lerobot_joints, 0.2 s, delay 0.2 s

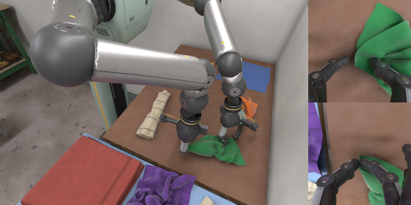R joints 102 53 -121 110 -68 0 46, 476 -309 861, 0 -1 -100, -14 99 -1, 0, tips 0 -9 146, 23 77 145, 0 7 148, -23 87 141. L joints 89 -23 -126 45 -52 11 -139, 621 -169 822, 24 -11 -96, -57 -82 -5, 33, tips 0 26 145, 23 -101 130, 0 -25 147, -23 -103 129. Torso joints 733. Base. Camera 547 -670 1429, -33 63 -70, 89 45 -2
{"right_j1.pos": 102.4, "right_j2.pos": 53.2, "right_j3.pos": -121.1, "right_j4.pos": 109.8, "right_j5.pos": -68.1, "right_j6.pos": -0.2, "right_j7.pos": 46.3, "right_grip.pos": 0, "right_thumb_x.pos": 0.0, "right_thumb_y.pos": -8.8, "right_thumb_z.pos": 146.3, "right_index_x.pos": 23.0, "right_index_y.pos": 77.4, "right_index_z.pos": 145.4, "right_middle_x.pos": 0.0, "right_middle_y.pos": 7.2, "right_middle_z.pos": 147.9, "right_ring_x.pos": -23.0, "right_ring_y.pos": 86.9, "right_ring_z.pos": 141.3, "left_j1.pos": 88.9, "left_j2.pos": -22.5, "left_j3.pos": -125.6, "left_j4.pos": 44.9, "left_j5.pos": -52.5, "left_j6.pos": 11.2, "left_j7.pos": -138.8, "left_grip.pos": 26, "left_thumb_x.pos": 0.0, "left_thumb_y.pos": 26.0, "left_thumb_z.pos": 145.2, "left_index_x.pos": 23.0, "left_index_y.pos": -101.2, "left_index_z.pos": 130.5, "left_middle_x.pos": 0.0, "left_middle_y.pos": -25.0, "left_middle_z.pos": 146.9, "left_ring_x.pos": -23.0, "left_ring_y.pos": -103.1, "left_ring_z.pos": 128.7, "t1.pos": 732.8, "forward.pos": 0.0, "left.pos": 0.0, "turn_left.pos": 0.0}

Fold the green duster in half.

{"right_j1.pos": 102.4, "right_j2.pos": 53.2, "right_j3.pos": -121.1, "right_j4.pos": 109.7, "right_j5.pos": -68.1, "right_j6.pos": -0.1, "right_j7.pos": 46.2, "right_grip.pos": 0, "right_thumb_x.pos": 0.0, "right_thumb_y.pos": 5.8, "right_thumb_z.pos": 139.5, "right_index_x.pos": 23.0, "right_index_y.pos": 77.3, "right_index_z.pos": 145.5, "right_middle_x.pos": 0.0, "right_middle_y.pos": -13.4, "right_middle_z.pos": 137.2, "right_ring_x.pos": -23.0, "right_ring_y.pos": 86.8, "right_ring_z.pos": 141.4, "left_j1.pos": 88.6, "left_j2.pos": -23.2, "left_j3.pos": -125.9, "left_j4.pos": 44.2, "left_j5.pos": -52.7, "left_j6.pos": 11.2, "left_j7.pos": -138.6, "left_grip.pos": 16, "left_thumb_x.pos": 0.0, "left_thumb_y.pos": 20.0, "left_thumb_z.pos": 145.2, "left_index_x.pos": 23.0, "left_index_y.pos": -102.2, "left_index_z.pos": 129.5, "left_middle_x.pos": 0.0, "left_middle_y.pos": -17.9, "left_middle_z.pos": 147.0, "left_ring_x.pos": -23.0, "left_ring_y.pos": -103.1, "left_ring_z.pos": 128.8, "t1.pos": 732.6, "forward.pos": -0.2, "left.pos": 0.1, "turn_left.pos": 0.0}
